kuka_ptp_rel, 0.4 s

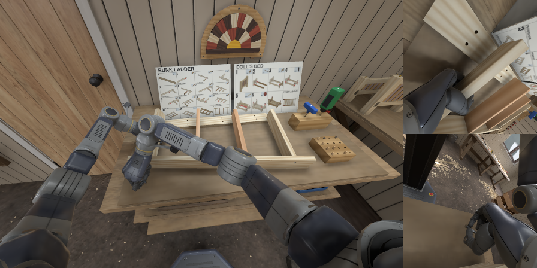R joints -22 68 -56 43 90 -92 -99, 395 201 865, 3 15 -99, -91 42 4, 0, tips 18 36 106, 19 53 108, 7 44 67, -10 41 59, -21 40 54. L joints 27 66 -52 33 95 -86 75, 641 144 891, -6 -100 -8, -20 -6 98, 4, tips 17 -45 116, 19 -71 123, 4 -57 123, -12 -62 118, -28 -75 108. Torso joints 531. Base. Head -4 45. Camera 117 -4 1395, 70 -5 -71, -7 -100 0

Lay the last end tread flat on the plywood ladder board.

R: PTP_REL {A1 0.10, A2 0.10, A3 0.10, A4 0.39, A5 0.01, A6 -0.18, A7 0.36}
R: GRIP(0.2)
L: GRIP(0.0)
